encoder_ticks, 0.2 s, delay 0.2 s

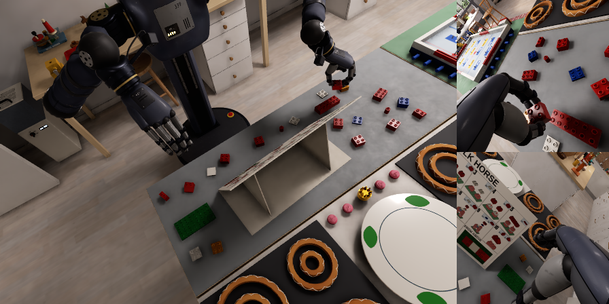R joints 85 43 -53 92 -112 92 -154, 610 -226 334, 0 0 -100, 97 25 0, 96, tips 15 -12 123, 21 106 124, 4 106 125, -13 107 122, -28 104 102. L joints 86 58 -97 100 49 -84 98, 578 376 97, 0 0 -100, -63 -77 0, 26, tips 15 -25 124, 24 -66 125, 6 -66 125, -10 -43 56, -22 -42 51. Torso joints 664. Base. Camera 1045 -235 796, -54 16 -83, 51 84 -17
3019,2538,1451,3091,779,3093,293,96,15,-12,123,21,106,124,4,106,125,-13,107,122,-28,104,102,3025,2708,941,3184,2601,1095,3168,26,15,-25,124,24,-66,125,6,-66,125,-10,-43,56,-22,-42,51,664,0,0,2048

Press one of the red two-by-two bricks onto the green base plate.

3015,2540,1450,3095,778,3089,294,96,15,-12,123,21,106,124,4,106,125,-13,107,122,-28,104,102,3042,2605,960,3233,2620,1016,3212,12,17,-44,119,23,-57,122,6,-56,122,-10,-43,55,-21,-42,50,667,0,0,2048
